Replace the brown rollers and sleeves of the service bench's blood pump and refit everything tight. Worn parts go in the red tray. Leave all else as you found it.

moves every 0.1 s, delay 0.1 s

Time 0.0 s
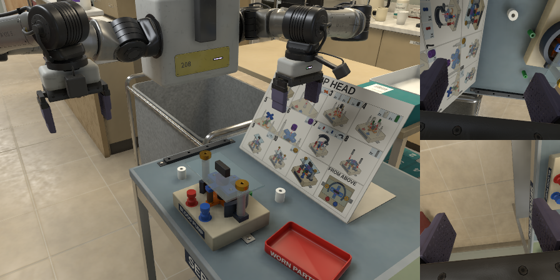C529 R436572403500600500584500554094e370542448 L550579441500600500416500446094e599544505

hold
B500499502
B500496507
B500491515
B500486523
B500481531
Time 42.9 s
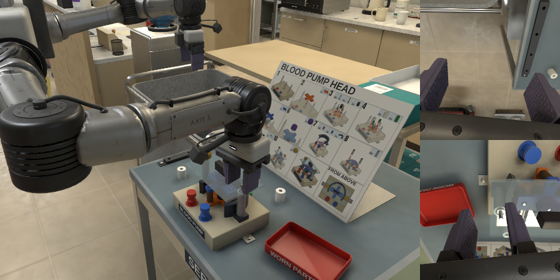C529 R513602398501600500436501577037e449551348 L484579524500600500539500408094e429545583

R481493538501519501500
R480493538501519500500
R480493538500520500500
R481492538500520500500
R481493537501519500500
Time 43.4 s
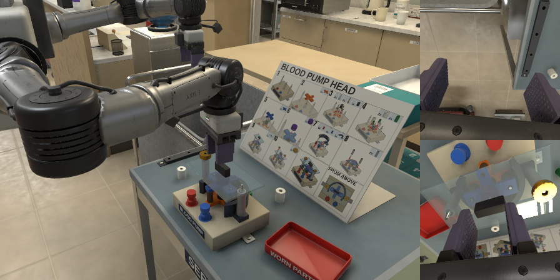C529 R503598418501600499466501594037e454548352 L484579524500600500539500408094e429545583

R482496535501518500500e514489513
R486509526500514501500
R492522516500509501500
R496529507
R499526502
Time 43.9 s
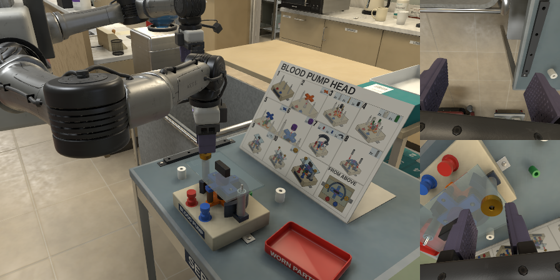C529 R497606430500600500487500599037e460547357 L484579524500600500539500408094e429545583

R500516500
hold
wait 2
R500500499500500500463
hold
R500500500
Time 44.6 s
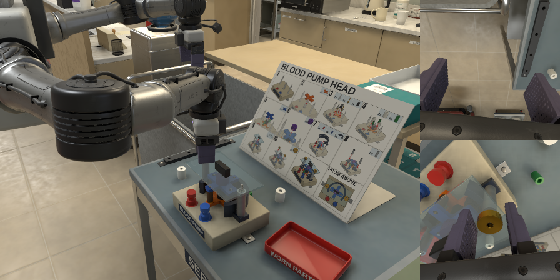C529 R497608429500600500487500599037e460548357 L484579524500600500539500408094e429545583

hold
hold
hold
hold
hold
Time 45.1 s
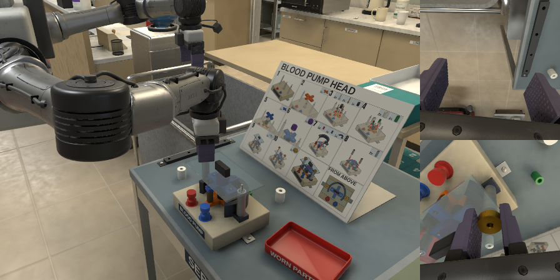C529 R497608429500600500487500599025e460548358 L484579524500600500539500408094e429545583

R500500500500488500500
R501499500500467500500
R501499500500451500500e500498500
R501499500500446500500
R501499500500446500500
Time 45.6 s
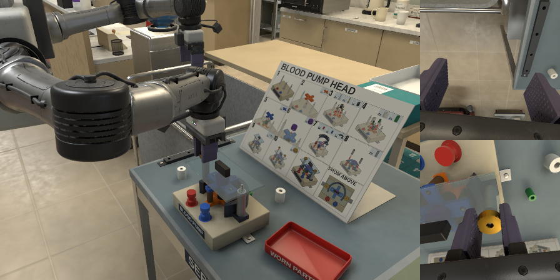C529 R497608429500600500426500567025e460548358 L484579524500600500539500408094e429545583

R501499500500446500500e500499500
R501499500500445500500
R501499500500445500500
R501499500500445500500e499498499
R501499500500445500500
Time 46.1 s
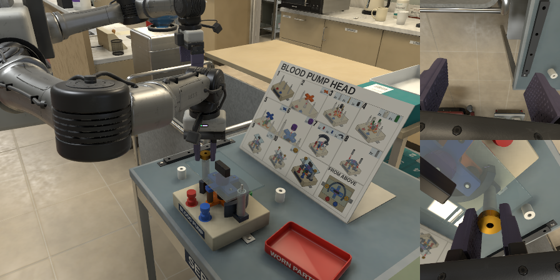C529 R497608429500600500401500484025e460548358 L484579524500600500539500408094e429545583

R501499500500445500500
R501499500500446500500
R501499500500446500500e500499500
R501499500500445500500
R501499500500445500500
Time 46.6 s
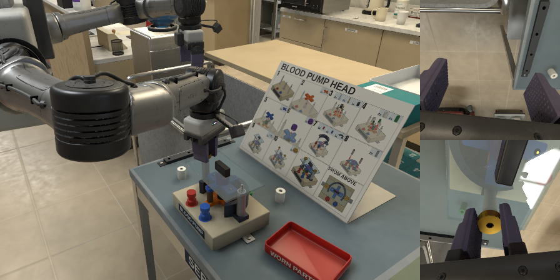C529 R497608429500600500470500405025e460548358 L484579524500600500539500408094e429545583

R501499500500445500500
R501500500500446500500e500499500
R501500500500446500500
R501500500500445500500
R501500500500445500500e500499500
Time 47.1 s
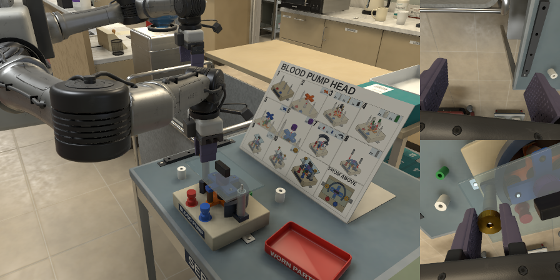C529 R497608429500600500555500417025e460548357 L484579524500600500539500408094e429545583

R501500500500457500500
R501500500500478500500
hold
hold
R501500500500500500512
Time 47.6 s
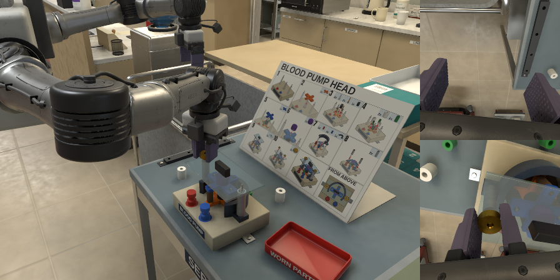C529 R497608429500600500584500445025e460548357 L484579524500600500539500408094e429545583

hold
hold
hold
hold
hold
R499500500500504500500
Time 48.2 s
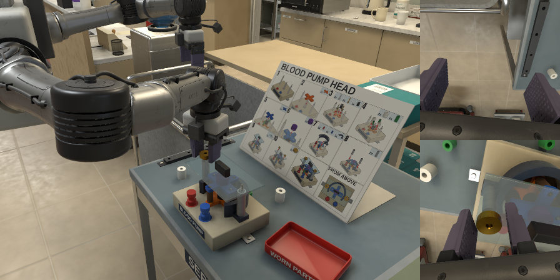C529 R497608429500600500583500445037e460548358 L484579524500600500539500408094e429545583

R499500500500524500500
R500500499500545500500
R500500500500555500500e501498502
R500500500500557500500
R500499500500557500500
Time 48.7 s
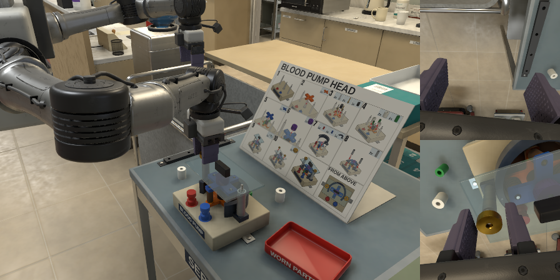C529 R497608429500600500513500401037e460548357 L484579524500600500539500408094e429545583

R500500499500557500500
R500500500500557500500e500498500
R500500500500557500500
R500500501500557500500
R500501500500557500500e500499500
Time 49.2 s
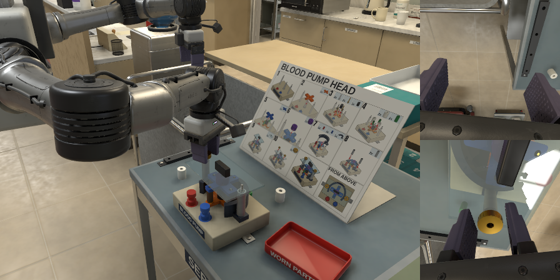C529 R497608429500600500421500438037e460548357 L484579524500600500539500408094e429545583

R500500500500557500500
R500499500500557500500
R500500500500558500500
R500501500500557500500e500497500
R500500500501557500500
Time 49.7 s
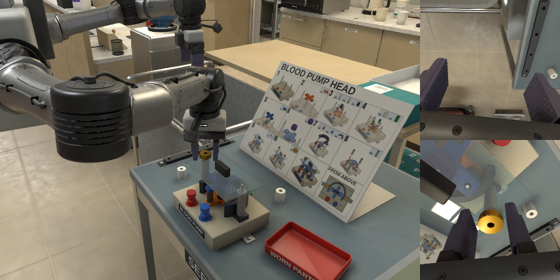C529 R497608429500600500404500528037e460548358 L484579524500600500539500408094e429545583

R500499500501557500500
R500500500500558500500
R500500500500557500500e500498500
R500500500500557500500
R500500500500557500500
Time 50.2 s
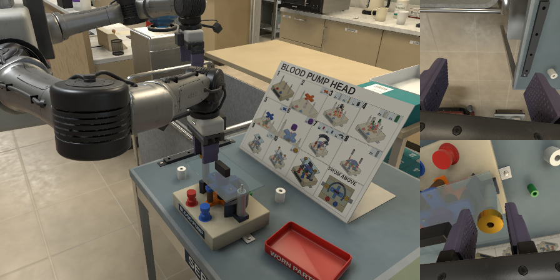C529 R497608429500600500475500597037e460548358 L484579524500600500539500408094e429545583

R500501500500557500500
R500500500501557500500e499499499
R500500500501557500500
R500500500500557500500
R500500500500557500500
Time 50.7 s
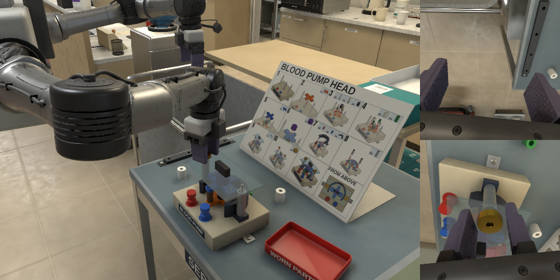C529 R497608429500600500578500562037e460548358 L484579524500600500539500408094e429545583

R500500500500557500463e500498500
R500500500500558500500
R500500500500554500500
R500500500500534500500
R501500500500509500500
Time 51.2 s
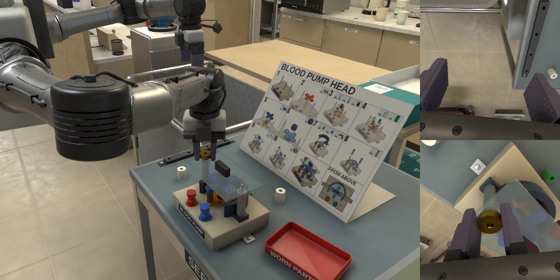C529 R497608429500600500599500486026e460548358 L484579524500600500539500408094e429545583

R501499500500479500500e500498500
R501499500500456500500
R501499500500444500500
R501499500500442500500e500499500
R501499500500442500500
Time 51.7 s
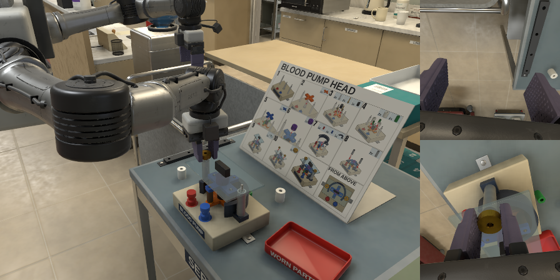C529 R497608429500600500584500555026e460548358 L484579524500600500539500408094e429545583

R501499500500443500500
R501499500500443500500e499498499
R501499500500443500500
R501499500500443500500
R500499500500443500500
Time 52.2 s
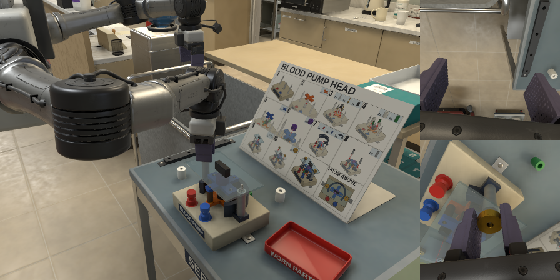C529 R497608429500600500495500600025e460548358 L484579524500600500539500408094e429545583

R500499500500443500500e500499500
R500499500500442500500
R500499499500442500500
R500500499500443500500e499499499
R500500499500443500500
